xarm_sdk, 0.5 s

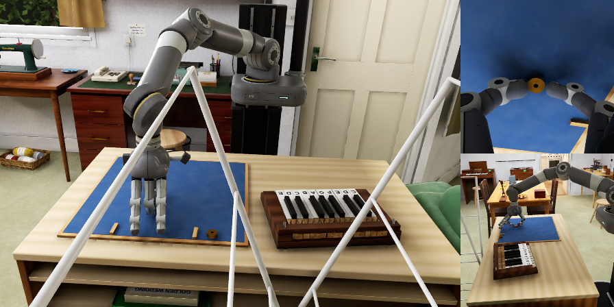R 717 -293 22, 0 0 -100, 99 15 0, 22, tips 0 -24 158, 30 125 157, 0 22 160, -30 125 157. Base. Camera 1553 -67 570, -91 -3 -42, -4 100 3
arm.set_servo_cartesian([717.1, -292.5, 21.7, 179.9, 0.1, 98.6])
arm.set_gripper_position(125)
arm.move_thumb(0.0, -24.0, 158.1)
arm.move_index(30.3, 124.7, 156.7)
arm.move_middle(0.0, 21.7, 160.5)
arm.move_ring(-30.3, 125.2, 156.6)
base.move(0.0, 0.0, 0.0)

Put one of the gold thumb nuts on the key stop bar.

arm.set_servo_cartesian([717.1, -292.5, 21.8, 179.9, 0.1, 98.6])
arm.set_gripper_position(17)
arm.move_thumb(0.0, -16.0, 153.8)
arm.move_index(30.3, 117.7, 162.7)
arm.move_middle(0.0, 6.3, 152.9)
arm.move_ring(-30.3, 118.2, 162.6)
base.move(-0.1, 0.0, 0.0)
